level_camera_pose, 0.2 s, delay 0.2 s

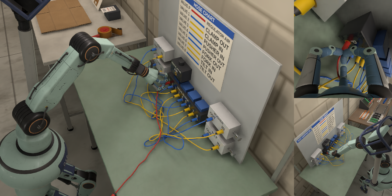R 96 1064 1212, 72 68 15, 51 -37 -78, 3, tips 0 -10 132, 7 4 130, -8 7 133. Base. Camera 1105, 0 70 72, 100 0 0
R524766553572568515551463422003t500500500i500500500m500500500 B500500500

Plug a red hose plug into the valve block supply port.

R521762552572568515551463422020t500491501i510505503m491503500
